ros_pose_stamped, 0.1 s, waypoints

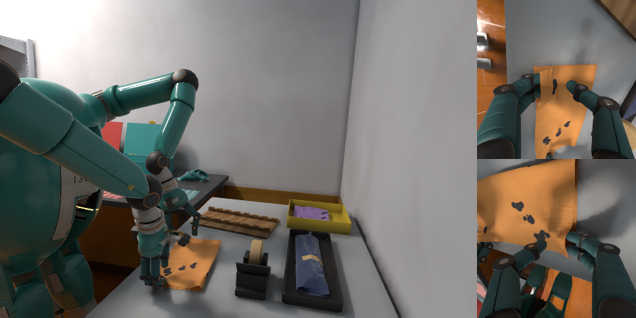R 422 -147 30, -1 38 -93, 3 -93 -38, 30, tips 0 -24 145, 12 23 146, -12 23 147. L 412 73 31, 38 6 -93, 92 9 38, 30, tips 0 24 145, 12 -23 147, -12 -23 146. Base. Camera 694 -787 420, -15 97 -17, 99 16 5
right_pose: {position: {x: 0.4224, y: -0.1473, z: 0.0297}, orientation: {x: -0.981, y: -0.014, z: 0.002, w: 0.192}}
right_gripper: {position: 0.0299}
right_thumb: {thumb_x: 0.0000, thumb_y: -0.0241, thumb_z: 0.1451}
right_index: {index_x: 0.0115, index_y: 0.0229, index_z: 0.1462}
right_middle: {middle_x: -0.0115, middle_y: 0.0230, middle_z: 0.1466}
left_pose: {position: {x: 0.4122, y: 0.0728, z: 0.0310}, orientation: {x: 0.658, y: 0.728, z: 0.150, w: 0.122}}
left_gripper: {position: 0.0300}
left_thumb: {thumb_x: 0.0000, thumb_y: 0.0240, thumb_z: 0.1455}
left_index: {index_x: 0.0115, index_y: -0.0230, index_z: 0.1466}
left_middle: {middle_x: -0.0115, middle_y: -0.0232, middle_z: 0.1464}
base: {forward: 0.0000, left: 0.0000, turn_left: 0.000}

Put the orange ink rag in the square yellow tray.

right_pose: {position: {x: 0.4224, y: -0.1472, z: 0.0334}, orientation: {x: -0.981, y: -0.014, z: 0.002, w: 0.192}}
right_gripper: {position: 0.0298}
right_thumb: {thumb_x: 0.0000, thumb_y: -0.0240, thumb_z: 0.1451}
right_index: {index_x: 0.0115, index_y: 0.0229, index_z: 0.1461}
right_middle: {middle_x: -0.0115, middle_y: 0.0229, middle_z: 0.1466}
left_pose: {position: {x: 0.4122, y: 0.0728, z: 0.0323}, orientation: {x: 0.657, y: 0.730, z: 0.148, w: 0.115}}
left_gripper: {position: 0.0302}
left_index: {index_x: 0.0115, index_y: -0.0232, index_z: 0.1462}
left_middle: {middle_x: -0.0115, middle_y: -0.0239, middle_z: 0.1460}
base: {forward: -0.0004, left: -0.0001, turn_left: 0.000}
